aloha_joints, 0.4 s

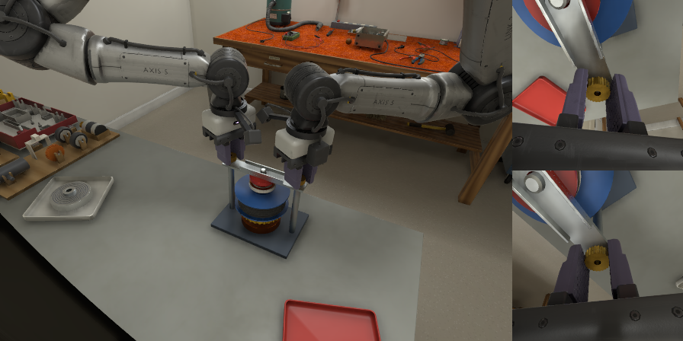R joints 56 12 -131 131 33 -83 -123, 119 -54 170, 0 0 -100, 98 -20 0, 23. L joints -38 14 -40 136 -15 -98 110, 86 98 170, 0 0 -100, -95 30 0, 23. Torso joints 755. Base. Camera 494 321 531, -62 -50 -61, -64 77 2
[-0.666, 0.236, -0.693, 2.374, -0.260, -1.710, 1.916, 0.24, 0.973, 0.215, -2.284, 2.287, 0.577, -1.456, -2.150, 0.25, 0.755, 0.000, 0.000, 0.000]

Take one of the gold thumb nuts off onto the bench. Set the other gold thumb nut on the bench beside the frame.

[-0.686, 0.209, -0.669, 2.383, -0.274, -1.710, 1.981, 0.00, 1.004, 0.192, -2.306, 2.294, 0.592, -1.439, -2.222, 0.00, 0.755, 0.000, 0.000, 0.000]
